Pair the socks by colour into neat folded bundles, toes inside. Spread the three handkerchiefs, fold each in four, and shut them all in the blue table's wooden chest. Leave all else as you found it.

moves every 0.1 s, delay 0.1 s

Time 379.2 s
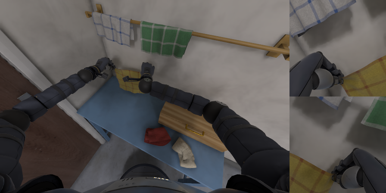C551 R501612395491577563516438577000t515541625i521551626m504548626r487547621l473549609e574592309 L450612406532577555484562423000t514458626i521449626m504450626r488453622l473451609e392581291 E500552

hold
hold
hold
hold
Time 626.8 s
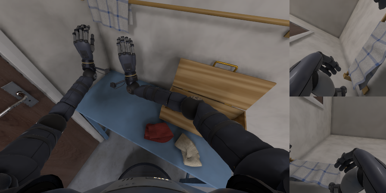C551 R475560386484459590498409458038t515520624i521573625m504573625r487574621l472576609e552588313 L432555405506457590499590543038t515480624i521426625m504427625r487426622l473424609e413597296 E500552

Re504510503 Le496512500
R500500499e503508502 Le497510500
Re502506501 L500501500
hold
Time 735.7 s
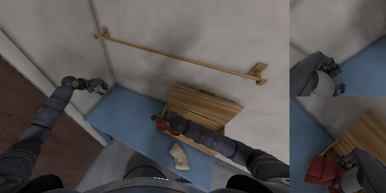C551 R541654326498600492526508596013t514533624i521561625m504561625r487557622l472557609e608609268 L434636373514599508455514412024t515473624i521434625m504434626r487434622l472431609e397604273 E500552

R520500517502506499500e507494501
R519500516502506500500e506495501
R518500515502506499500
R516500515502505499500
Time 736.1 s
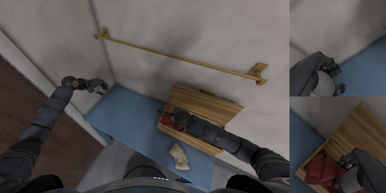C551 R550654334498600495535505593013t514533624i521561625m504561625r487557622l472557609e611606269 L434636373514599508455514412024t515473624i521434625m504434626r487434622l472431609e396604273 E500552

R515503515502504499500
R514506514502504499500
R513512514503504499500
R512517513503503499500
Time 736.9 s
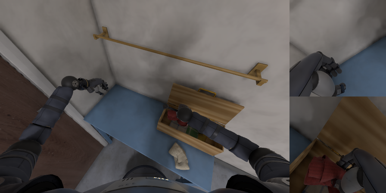C551 R561666346501600501544498590013t514533624i521561625m504561625r487557622l472557609e609608268 L434636373514599508455514412024t515473624i521434625m504434626r487434622l472431609e396604273 E500552

R501522502
R501522501e495503501
R501524500
R500524501
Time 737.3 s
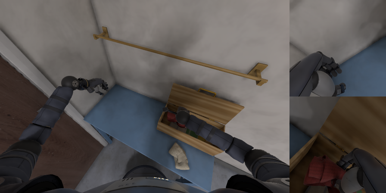C551 R562675346501600502545498589013t514533624i521561625m504561625r487557622l472557609e607610268 L434636374514599509455514412024t515473624i521434625m504434626r487434622l472431609e396604273 E500552

R500520500
R500514500
R500507499
hold
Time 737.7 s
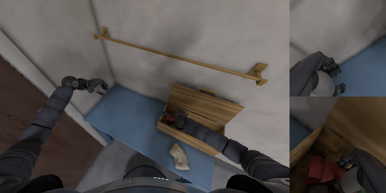C551 R562684347501600502545498589013t514533624i521561625m504561625r487557622l472557609e604612267 L434636373514599508455514412024t515473624i521434625m504434626r487434622l472431609e397604273 E500552

hold
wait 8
R500501500
R500503500
R500505499
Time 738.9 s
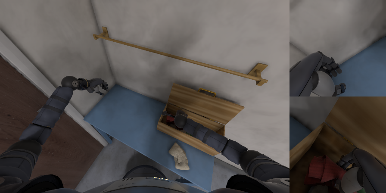C551 R562684347501600502545498589013t514533624i521561625m504561625r487557622l472557609e604612267 L434636373514599508455514412024t515473624i521434625m504434626r487434622l472431609e396604273 E500552

R500505499
R499505500
R499505500
R500506500
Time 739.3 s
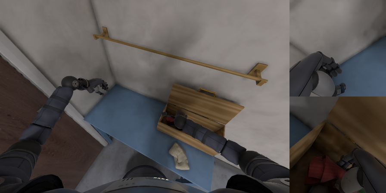C551 R562687346501600502545498589013t514533624i521561625m504561625r487557622l472557609e603613267 L434636373514599508455514412024t515473624i521434625m504434626r487434622l472431609e396604273 E500552

R500506500
R500505500
R500505500
R500505500
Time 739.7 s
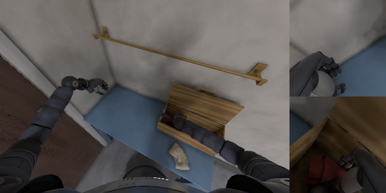C551 R562689346501600502545498589013t514533624i521561625m504561625r487557622l472557609e602614267 L434636373514599508455514412024t515473624i521434625m504434626r487434622l472431609e396604273 E500552

R500505500
R500505500499500500500
R500506500
R500505500
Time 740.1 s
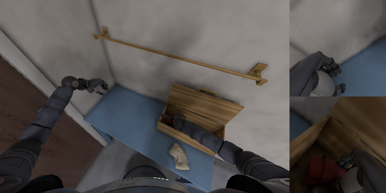C551 R562692346501600501545499589013t514533624i521561625m504561625r487557622l472557609e601614267 L434636373514599508455514412024t515473624i521434625m504434626r487434622l472431609e397604273 E500552

R500505500
R500506500
R500506500
R500505500
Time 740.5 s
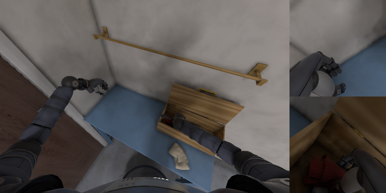C551 R562695346501600501545499589013t514533624i521561625m504561625r487557622l472557609e599615267 L434636373514599508455514412024t515473624i521434625m504434626r487434622l472431609e396604273 E500552

R500505500
R500505500
R500504500
hold
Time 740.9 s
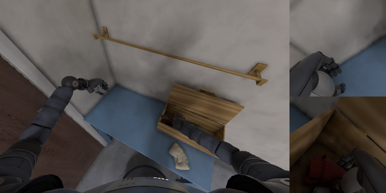C551 R562697347501600501545499589013t514533624i521561625m504561625r487557622l472557609e598616267 L434636373514599508455514412024t515473624i521434625m504434626r487434622l472431609e397604273 E500552

hold
hold
Rt502507498i499497499m500502500r500504500l499505501
Rt501491501i500511501m500514501r500513501l499515502
Rt501477501i500522500m500521500r500524500l500522501
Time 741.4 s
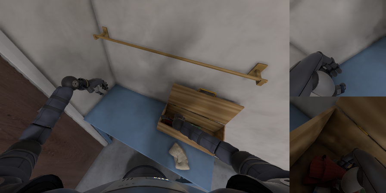C551 R562697347501600501545499589018t514532624i521564626m504565626r487563623l472563611e598616267 L434636373514599508455514412024t515473624i521434625m504434626r487434622l472431609e397604273 E500552

Rt501475501i500523500m500516500r500519499l501524499
Rt501478499i500515499m500513499l500516498
Rt500490499r500508499l501509498
Rt500498500
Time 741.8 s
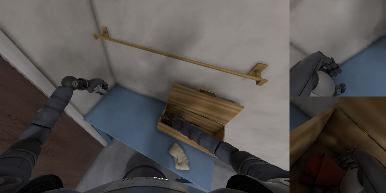C551 R562697347501600501545499589065t515505624i521586625m504585625r487582622l472587610e598616267 L434636373514599508455514412024t515473624i521434625m504434626r487434622l472431609e396604273 E500552

Rt500502500
hold
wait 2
R500499500
hold
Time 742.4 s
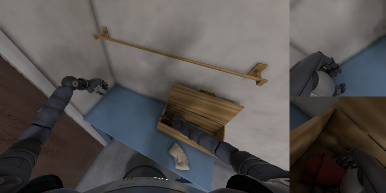C551 R562697347501600501545499589064t515507624i521587625m504586625r487586622l473589609e598616267 L434636373514599508455514412024t515473624i521434625m504434626r487434622l472431609e397604273 E500552

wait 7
R500499500
hold
R500498500
R500497500
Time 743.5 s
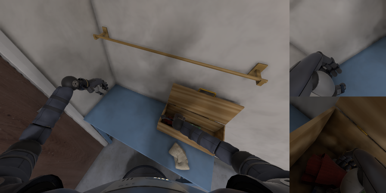C551 R562696347501600501545499589064t515507624i521587625m504586625r487586622l473589609e599616267 L434636373514599508455514412024t515473624i521434625m504434626r487434622l472431609e397604273 E500552

R500494500e505497502
R500491499e506496502
R500487500
R500484500
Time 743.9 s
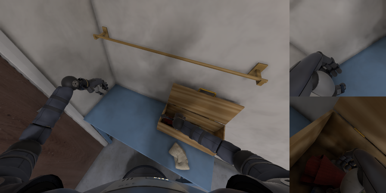C551 R562693346501600501545499589064t515507624i521587625m504586625r487586622l473589609e601614268 L434636373514599508455514412024t515473624i521434625m504434626r487434622l472431609e396604273 E500552

R500481500
R500479500
R500485500
hold
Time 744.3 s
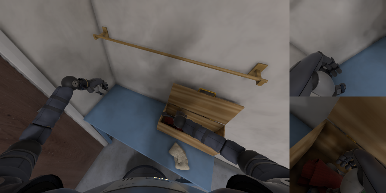C551 R562685347501600501545499589064t515507624i521587625m504586625r487586622l473589609e604612267 L434636374514599508455514412024t515473624i521434625m504434626r487434622l472431609e396604273 E500552

hold
hold
hold
R500492499
R501484499
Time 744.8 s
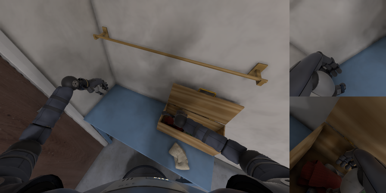C551 R562684346501600501545499589064t515507624i521587625m504586625r487586622l473589609e604612267 L434636373514599508455514412024t515473624i521434625m504434626r487434622l472431609e396604273 E500552

R501478499
R500474498500501500500e510491503
R501473497e510491503
R501475496499501501500
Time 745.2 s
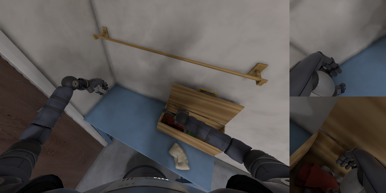C551 R562674346501600501546498589064t515507624i521587625m504586625r487586622l473589609e608609268 L434636374514599508455514412024t515473624i521434625m504434626r487434622l472431609e396604273 E500552

R501478493497502502500
R501480489496503502500
R502482482495505503500
R502484477493506504500
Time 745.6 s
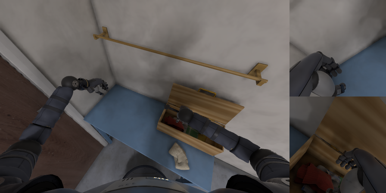C551 R562664342498600497549503587064t515507624i521587625m504586625r487586622l473589609e612606266 L434636373514599508455514412024t515473624i521434625m504434626r487434622l472431609e397604273 E500552

R502489474493507504500
R502494473494507503500
R501497473495507503500e508497489
R501500473496508503500
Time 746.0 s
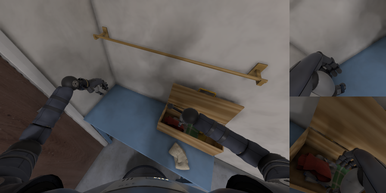C551 R563660330492599488558514581064t515507624i521587625m504586625r487586622l473589609e615605262 L434636373514599508455514412024t515473624i521434625m504434626r487434622l472431609e396604273 E500552

R501501472497508503500
R501501472497508503500
R501502472497509503500
R500502473497509502500
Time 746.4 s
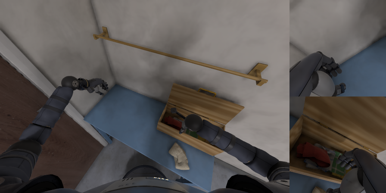C551 R563660317485598485567521572064t515507624i521587625m504586625r487586622l473589609e618605255 L434636373514599508455514412024t515473624i521434625m504434626r487434622l472431609e396604273 E500552

R500502474498509501500
R499503475499509501500
R499506476499509499500e500502488
R499510476500510498500e497504489
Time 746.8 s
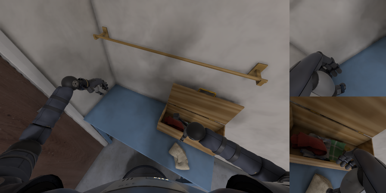C551 R563661305481597486576524561064t515507624i521587625m504586625r487586622l473589609e618606248 L434636373514599508455514412024t515473624i521434625m504434626r487434622l472431609e396604273 E500552

R498515477501510497500
R497519478502510496500
R498522480503509495500
R498524482503508495500
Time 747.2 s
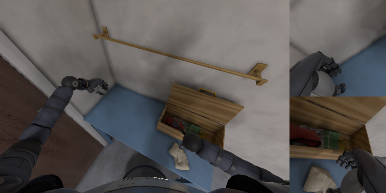C551 R562667297484598490584519550064t515507624i521587625m504586625r487586622l473589609e615609243 L434636373514599508455514412024t515473624i521434625m504434626r487434622l472431609e396604273 E500552

R497525486503507495500
R496525490503506495500
R497525493503506494500
R497525494503505493500e484511498
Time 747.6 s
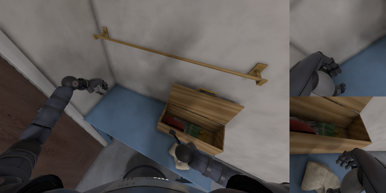C551 R561679290492600497591509540064t515507624i521587625m504586625r487586622l473589609e607615237 L434636374514599508455514412024t515473624i521434625m504434626r487434622l472431609e396604273 E500552

R498521496503503494500
R499515498502502496500
R500508499500501498500
R500502500500500499500
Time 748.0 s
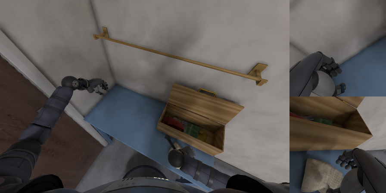C551 R561688289500600500593500536064t515507624i521587625m504586625r487586622l473589609e603618237 L434636373514599508455514412024t515473624i521434625m504434626r487434622l472431609e397604273 E500552

R500500500
hold
Rt500504500i500496500m500497500r500497500l500497500
R500502500t500506500i500497500m500499500
R500504500t500503500i500497500m500497500
